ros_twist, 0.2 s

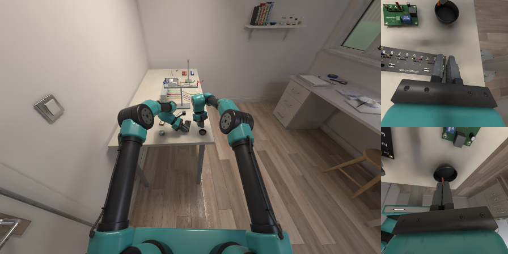R 746 -68 70, -28 -18 -94, 54 -84 0, 0. L 747 54 31, -11 -76 -64, -99 13 2, 10. Camera 53 2 706, 73 1 -68, 2 -100 0

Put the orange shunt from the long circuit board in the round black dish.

right_twist: {linear: {x: -0.054, y: -0.046, z: -0.050}, angular: {x: 0.00, y: 0.00, z: 0.00}}
right_gripper: {position: 0.000}
left_twist: {linear: {x: -0.005, y: 0.005, z: 0.115}, angular: {x: 0.00, y: 0.00, z: 0.00}}
left_gripper: {position: 0.022}
